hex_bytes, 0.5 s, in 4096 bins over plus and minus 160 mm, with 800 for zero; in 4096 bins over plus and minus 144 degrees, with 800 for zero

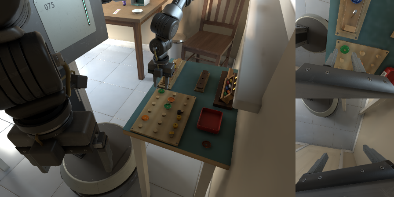R -149 316 177, 0 100 0, 100 0 -1, 110. L 36 546 703, 0 100 0, 91 0 -41, 43. Camera 588, -3 66 75, 100 5 0

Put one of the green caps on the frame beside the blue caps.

8008008008008008000008098039208008008009BE
